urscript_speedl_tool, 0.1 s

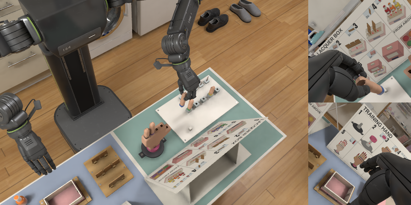R -310 835 317, 0 100 0, 62 0 -78, 81, tips 13 -10 103, 18 89 104, 3 90 105, -11 90 102, -24 88 86. L 146 838 563, 0 100 0, -62 0 78, 12, tips 13 -27 104, 20 -52 105, 5 -51 105, -8 -35 48, -18 -34 43. Base. Camera 1880, 3 85 53, 100 -4 0

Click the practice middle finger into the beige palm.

speedl(in_tool([0.000, 0.000, 0.000, 0.00, 0.00, 0.00]), a=5) # right
rq_move(0) # right
set_thumb([0.000, 0.000, 0.000]) # right
set_index([0.000, 0.000, 0.000]) # right
set_middle([0.000, 0.000, 0.000]) # right
set_ring([0.000, 0.000, 0.000]) # right
set_little([0.000, 0.000, 0.000]) # right
speedl(in_tool([0.225, -0.033, -0.052, 0.00, 0.00, 0.00]), a=5) # left
rq_move(255) # left
set_thumb([0.000, 0.000, 0.000]) # left
set_index([0.000, 0.000, 0.000]) # left
set_middle([0.000, 0.000, 0.000]) # left
set_ring([0.000, 0.000, 0.000]) # left
set_little([0.000, 0.000, 0.000]) # left
set_base([0.000, 0.000, 0.00])
